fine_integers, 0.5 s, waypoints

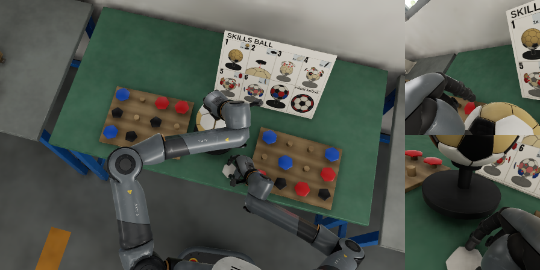R 500 5 797, -8 40 -91, 100 6 -6, 20, tips 16 22 123, 26 72 125, 6 45 64, -14 43 56. L 637 83 1056, 0 0 -100, -73 -69 0, 60, tips 17 6 124, 28 -99 125, 6 -44 75, -13 -40 67. Base. Camera 103 66 2334, 32 4 -95, 13 -99 0
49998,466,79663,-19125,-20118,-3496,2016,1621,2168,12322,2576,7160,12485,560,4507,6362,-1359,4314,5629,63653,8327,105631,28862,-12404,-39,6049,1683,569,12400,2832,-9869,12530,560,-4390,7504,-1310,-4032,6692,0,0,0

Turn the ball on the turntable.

50016,479,79566,-19129,-20129,-3517,489,1824,3863,11969,2477,5616,12072,560,4505,6372,-1348,4318,5620,63224,8818,104168,28869,-12401,-31,6043,1694,581,12402,2821,-9862,12533,560,-4415,7502,-1314,-4027,6696,1,2,-1
